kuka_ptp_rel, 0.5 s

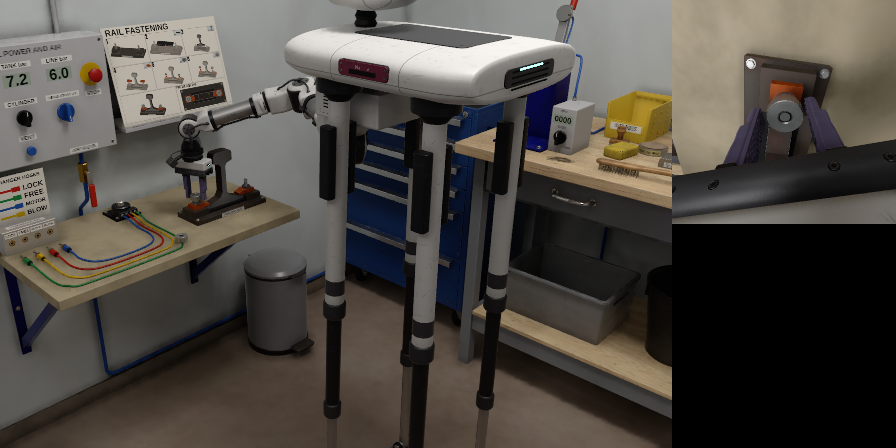R joints 33 99 -107 87 -80 74 -60, 804 80 80, 0 -1 -100, 93 36 0, 44. Torso joints 591. Base. Camera -923 1227 880, 64 -66 -41, -72 -70 0

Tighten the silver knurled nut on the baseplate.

PTP_REL {A1 0.56, A2 -2.04, A3 2.36, A4 0.09, A5 -2.53, A6 2.06, A7 -55.93}
